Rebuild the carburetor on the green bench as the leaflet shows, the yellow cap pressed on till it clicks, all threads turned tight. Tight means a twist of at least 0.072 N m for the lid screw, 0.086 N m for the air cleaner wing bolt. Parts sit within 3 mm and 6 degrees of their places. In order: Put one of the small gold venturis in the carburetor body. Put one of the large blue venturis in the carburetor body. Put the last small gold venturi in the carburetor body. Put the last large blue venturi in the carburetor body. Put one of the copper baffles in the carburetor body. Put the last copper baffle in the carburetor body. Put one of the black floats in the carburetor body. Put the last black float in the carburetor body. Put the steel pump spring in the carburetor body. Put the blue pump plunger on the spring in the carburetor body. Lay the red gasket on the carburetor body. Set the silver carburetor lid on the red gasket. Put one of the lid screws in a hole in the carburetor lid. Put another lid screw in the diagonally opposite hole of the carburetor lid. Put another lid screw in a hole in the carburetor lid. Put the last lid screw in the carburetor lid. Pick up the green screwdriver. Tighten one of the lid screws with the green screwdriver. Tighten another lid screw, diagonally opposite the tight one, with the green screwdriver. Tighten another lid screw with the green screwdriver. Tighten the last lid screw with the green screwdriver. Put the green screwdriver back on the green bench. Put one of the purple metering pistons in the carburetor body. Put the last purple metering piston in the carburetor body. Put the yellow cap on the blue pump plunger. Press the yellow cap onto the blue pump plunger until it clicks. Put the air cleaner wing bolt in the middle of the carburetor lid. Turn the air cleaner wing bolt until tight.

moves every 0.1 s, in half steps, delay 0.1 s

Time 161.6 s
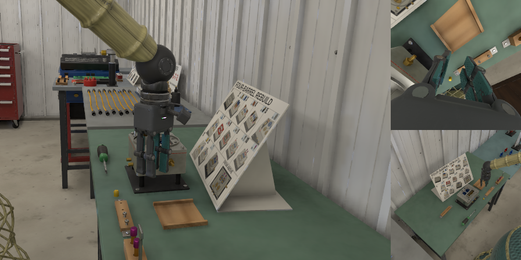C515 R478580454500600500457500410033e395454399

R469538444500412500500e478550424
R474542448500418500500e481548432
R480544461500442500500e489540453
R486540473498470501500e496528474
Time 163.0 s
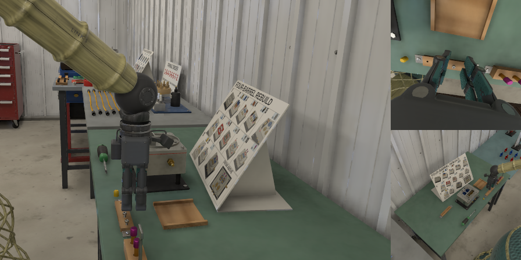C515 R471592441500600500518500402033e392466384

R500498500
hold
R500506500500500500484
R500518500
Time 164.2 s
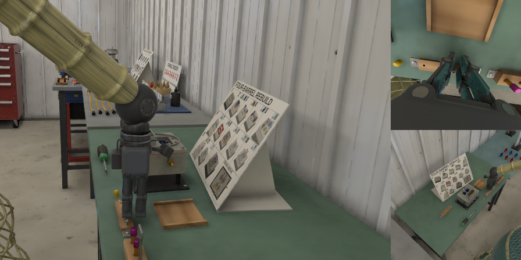C515 R471597441500600500518500402008e394468384

hold
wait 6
R498476501
R500450507500506500500e482476497
R499430529500530500500e486460516
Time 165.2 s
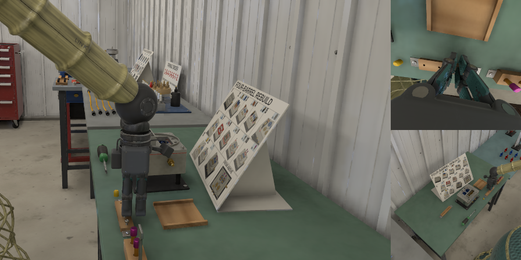C515 R471594441500600500517500401007e392465384

R500424552500554500500e494442544
R502424574497570499500e501430566
R501426582498580501500
R502430586500584500500
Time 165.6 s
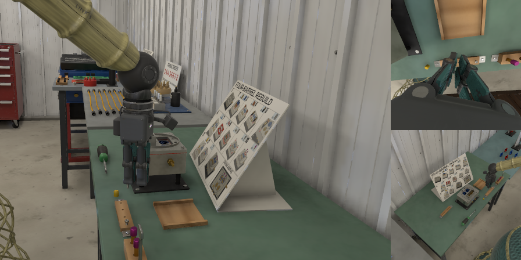C515 R471578453500600499475499403007e391451397

R503436588500582500500e502432593
R500448587500574500500e504444589
R500464580500562500500e504456582
R502492556500538500500e510478557
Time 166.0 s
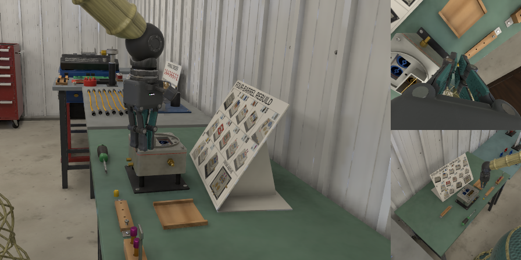C515 R472565472500600500426500433007e392438417

R502518529502514499500
R501520509
hold
R498498501
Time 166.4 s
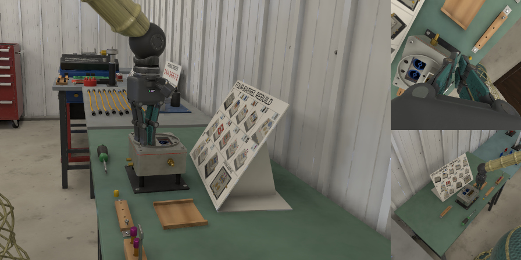C515 R472567478500600500418500442007e394438421

hold
hold
R501500502
R500500504
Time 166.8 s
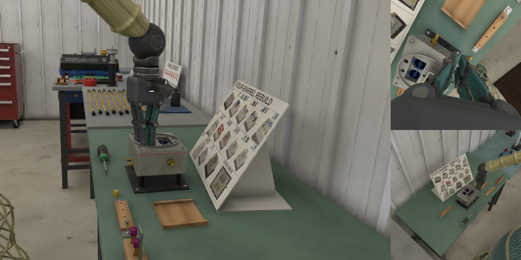C515 R472567478500600500418500442007e394438421

R499506503
R498512501
R499516498
R500516500
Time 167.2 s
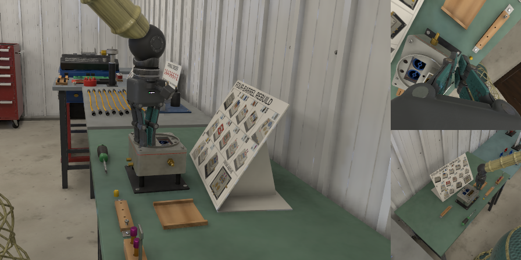C515 R472569478500600500418500442007e395439422

hold
R499502503
hold
hold
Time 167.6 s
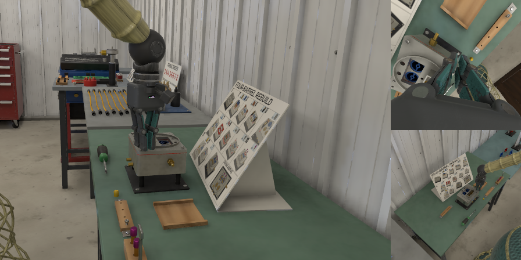C515 R472570478500600500418500442007e396439422

R500508500
R500518500
hold
R501504502
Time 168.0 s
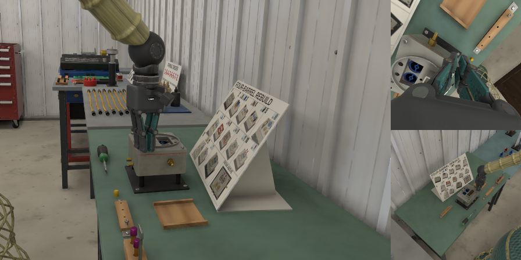C515 R472573478500600500419500442008e397440423

hold
hold
R494500499500544500500e493482523
R488502496500590500500e485462554
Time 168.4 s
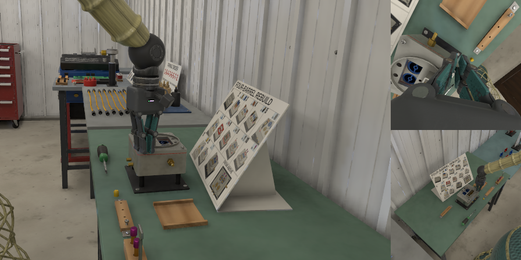C515 R472573478500600500416500445008e396438424

R483502496497606499500e481456575
R483502499496606500500e482458584
R483502503498606501500e483460591
R484502505498600501500e487466588
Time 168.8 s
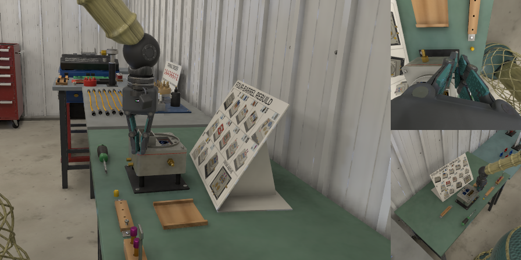C515 R468573478501600500402500520008e392429441

R490502504498562501500
R497502502498522501500
hold
hold
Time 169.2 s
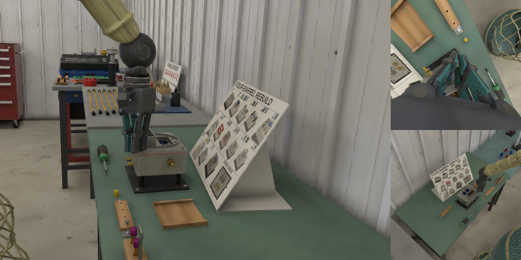C515 R467573478500600500417500556008e391427449

R500502500498498501510
R499502498500498500507
hold
R500500500
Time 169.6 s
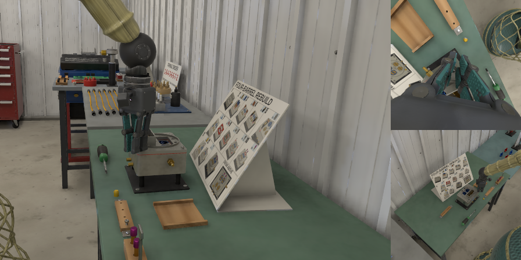C515 R466573478501600500417500555015e391427448

hold
hold
hold
hold
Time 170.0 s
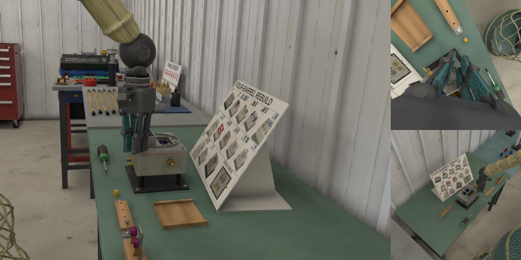C515 R467573478500600500416500555015e391427449

R500482493500498500500
R502468480500490500500
R505480452500464500500e489506434
R510504425501438502518e501528396
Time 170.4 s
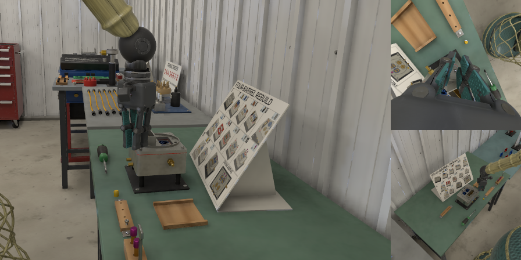C515 R467568473501600500410501544015e388426442

R514522413501422502500e507542380
R514528416500416500500e506550381
R511530420500412500500e503556385
R510534421500412500500e502562390
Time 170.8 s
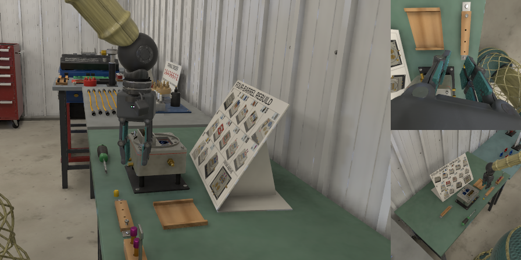C515 R470574455500600500401500484033e389437415

R511538420500412500500e499564397
R511542420500412500500e496568403
R512544424500414500500e496570411
R509548431500422500500e497568424
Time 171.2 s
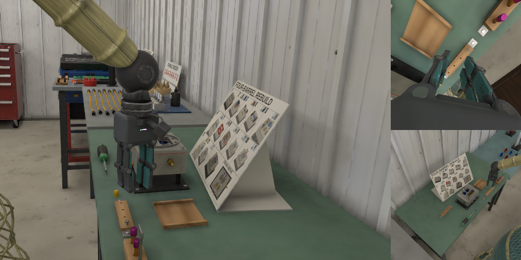C515 R472583437500600500432500427033e389452393

R506548449500446500500e503552451
R504542469500472500500e506534475
R503522489e506516491
R501506497e502504499
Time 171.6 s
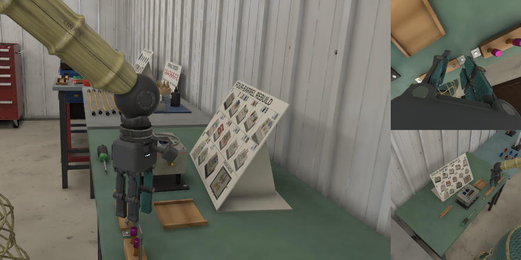C515 R473592429500600501454500411033e389460386

R498498501499500498500e499498503
Re499498503
R501500502
R501500502
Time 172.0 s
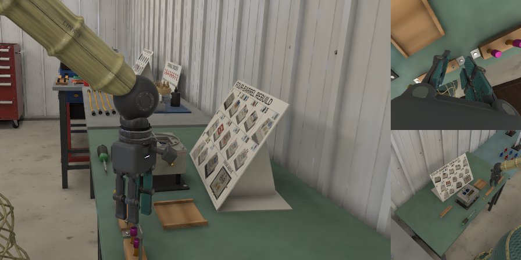C515 R473592429500600500454500411033e389460386

R499502503500500500484
R499510503
R501522502
R501524502
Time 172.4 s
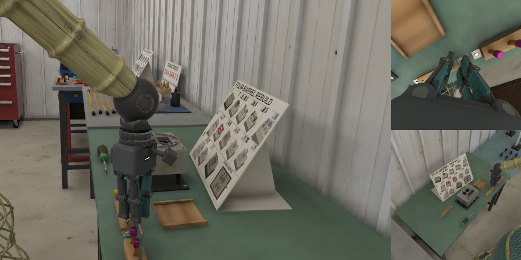C515 R473594429500600500454500411017e391461387

R501520502
R500510500
hold
hold
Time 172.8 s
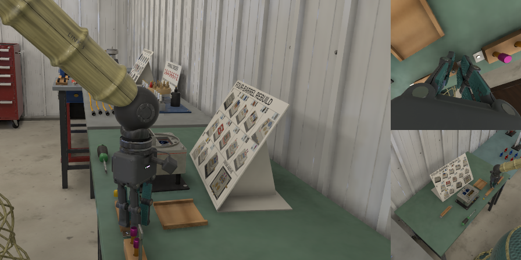C515 R473597429500600500454500411017e392462387

R501500502500500500483
hold
hold
hold
hold
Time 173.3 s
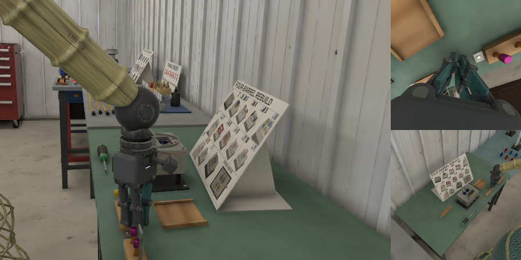C515 R473597429500600500454500411008e392462387

hold
R499476503e490492495
R499450510498496501500e481480496
R501432535498482501500
R505428565500466500500
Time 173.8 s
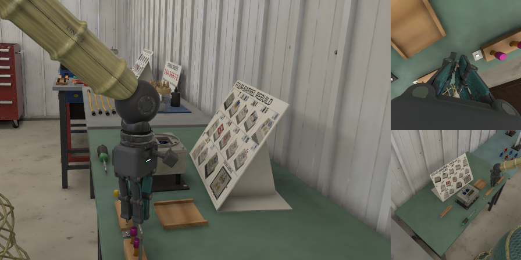C515 R473590431500600500457500410008e389458387

R508430589501444502500e504482521
R507436597501426502500e513498518
R508444599501416502500e519504519
R508448603501414502500e526506524
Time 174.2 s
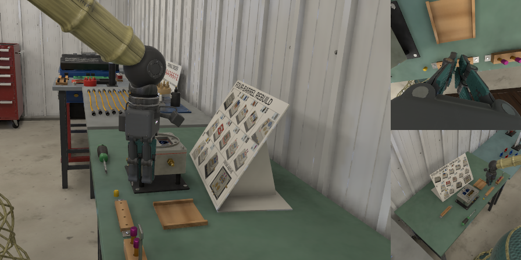C515 R475575450500600499501499400008e392456392

R510450610501414502500e532508529
R511452611502414499500e534508535
R511458611503414501500e537512540
R510460610503414501500e541514543
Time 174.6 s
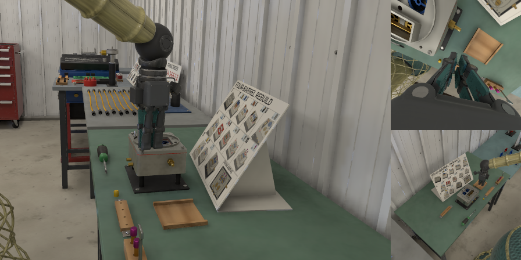C515 R477565474500600499562499421008e399458400

R509462612501414502500e544516548
R510466614500414500500e545520552
R510472614502414499500e546522559
R510476614503414501500e548526562
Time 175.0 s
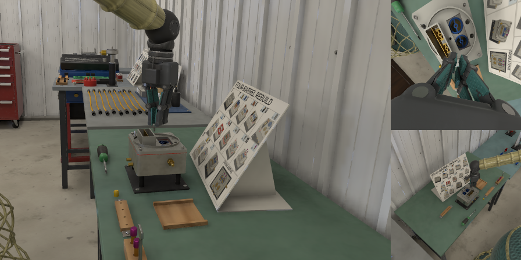C515 R479557498500600499597500475008e409462412

R509486617503416501500e550530568
R508504615502420499500e550536573
R508530599500436500500e547542567
R507550576500456500500e541544554
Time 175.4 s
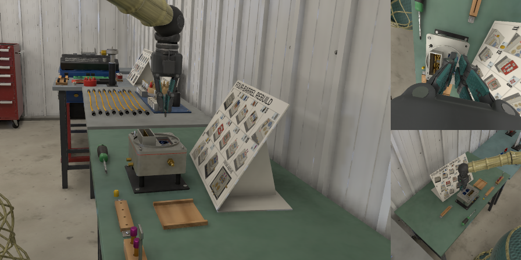C515 R481555523500600499593500536008e420469428

R505556542502478499500
R500548514502492499500
R498528501
hold
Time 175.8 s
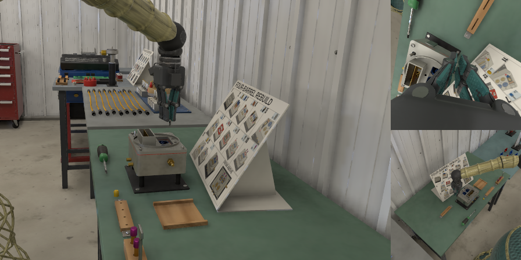C515 R482566531500600499587501550008e424475433

hold
hold
R499504498
R501508497
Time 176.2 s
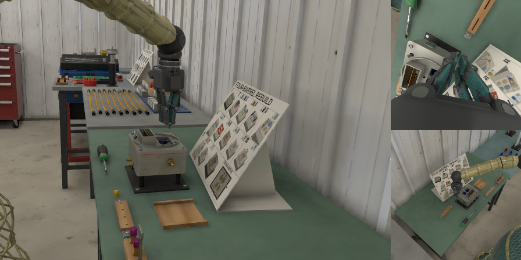C515 R482566531500600500587500549008e424475433

R501512494
R501514497
R500516500
R498516501
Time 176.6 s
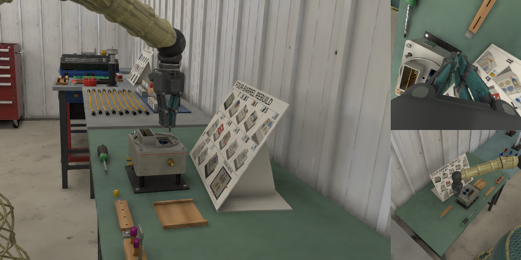C515 R482569530500600500587500549008e424476433

hold
hold
R499498503
R499500503
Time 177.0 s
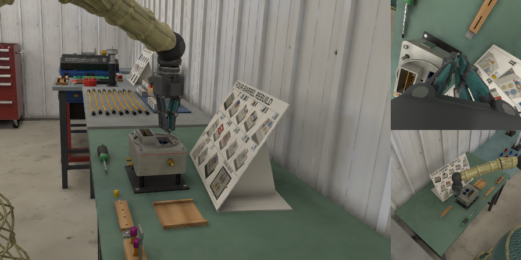C515 R482571530500600500587500549008e425476433

hold
hold
R500508500e504512495
R500516500
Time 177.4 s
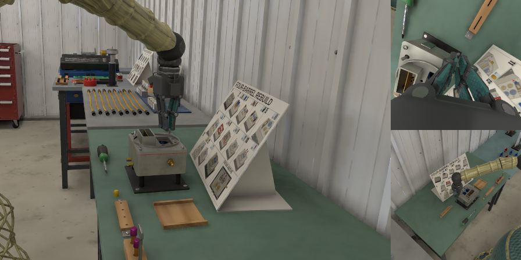C515 R482571530500600500587500549008e425477432

R500514500
hold
hold
R501502502
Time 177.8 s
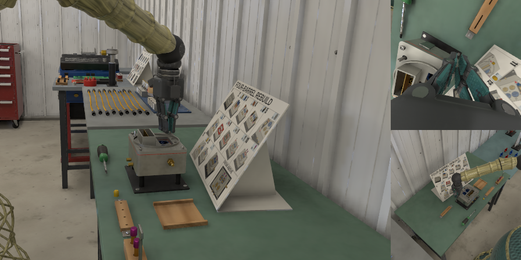C515 R482573530500600499587500549008e425478433

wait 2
R499502503
hold
R498502501
R497502499
hold
R499502498
hold
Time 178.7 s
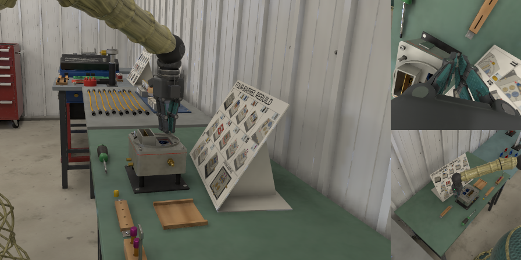C515 R482573530500600500587500549008e425478432

R501502497
R502502499
hold
hold
R500502500
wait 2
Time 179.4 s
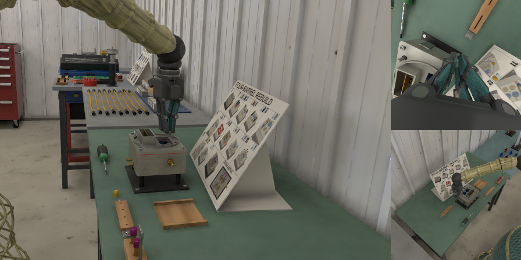C515 R482573530500600500587500549008e425478432

R507504503500546500500
R515504505500592500500e495476526
R515506502499608498500e494472528
R516506499499610498500e492468529
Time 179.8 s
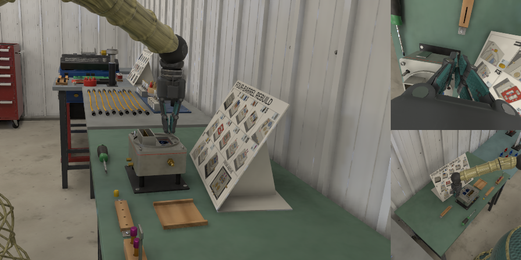C515 R485573531500600500600500498008e424474437

R516506495499612498500e490464532
R514506492499612498500e487462532
R511506488499610498500e487462532
R509506485497610499500e485460533
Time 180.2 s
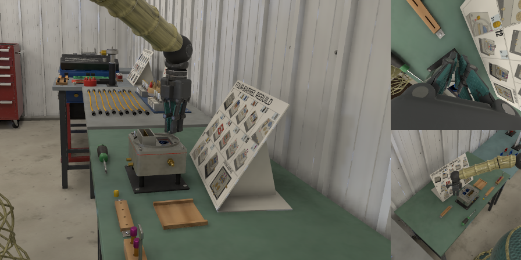C515 R489573529500600501567500425008e422466443

R507506484497612499500e482458535
R502506485497604499500e481460533
R500506488499566498500
R498506497
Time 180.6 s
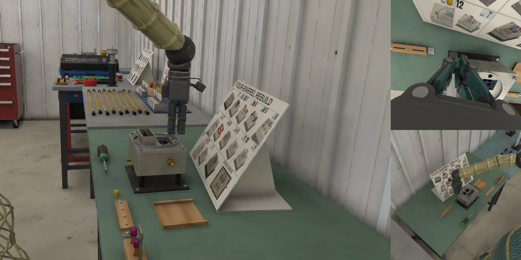C515 R490573526500600501504501400008e418458448

R497506499498504501500
hold
hold
R498506501500500500510
